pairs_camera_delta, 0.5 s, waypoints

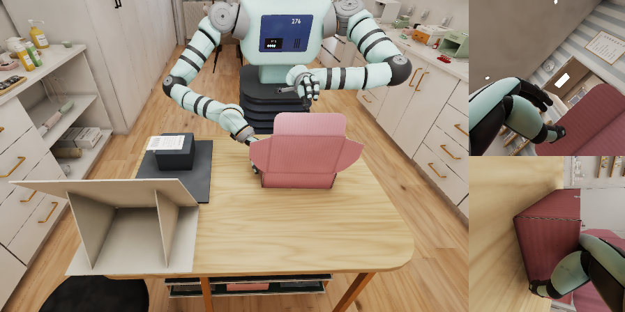R 95 48 791, 4 100 -4, 100 -4 -7, 30, tips 13 18 104, 18 61 106, 4 60 105. L 199 -142 645, -3 90 -44, 1 44 90, 35, tips 13 -16 104, 18 -63 105, 3 -63 105. Base. Camera 565, 0 -77 -64

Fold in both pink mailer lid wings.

R: position x=-5 y=-22 z=-12 rotation rx=+10.1 ry=-0.3 rz=-1.3 grip=+4 thumb thumb_x=+0 thumb_y=-2 thumb_z=+0 index index_x=+0 index_y=+2 index_z=+0 middle middle_x=+0 middle_y=+2 middle_z=+0 | L: position x=+30 y=+4 z=+10 rotation rx=+6.7 ry=+3.8 rz=+9.6 grip=+1 thumb thumb_x=+0 thumb_y=+0 thumb_z=+0 index index_x=+0 index_y=+0 index_z=+0 middle middle_x=+0 middle_y=+0 middle_z=+0 | base forward=+0 left=+0 turn_left=+0.0
